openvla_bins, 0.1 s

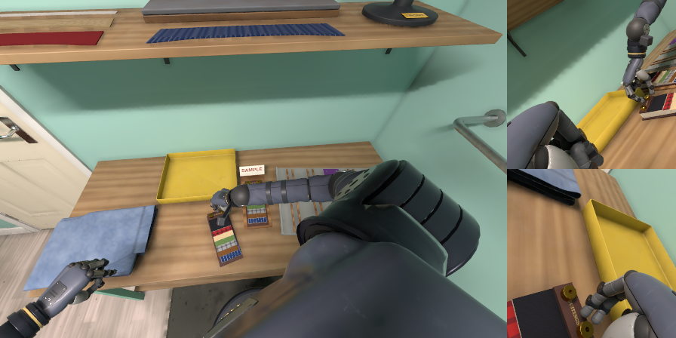R -130 175 811, 1 61 79, -86 -40 32, 27, tips 15 26 124, 24 67 126, 6 68 125, -10 40 65, -21 38 59. L -400 291 541, 22 19 96, -40 91 -9, 0, tips 21 -44 80, 18 -48 125, 6 -44 75, -10 -40 66, -22 -38 60. Base. Head -42 52. Camera 796, 0 -62 -79

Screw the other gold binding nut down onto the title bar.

128 128 129 128 111 106 51 128 129 128 128 126 128 128 126 128 128 128 128 128 128 128 128 128 128 128 128 128 0 128 128 128 128 128 128 128 128 128 128 128 128 128 128 128 128 128 128 128 128
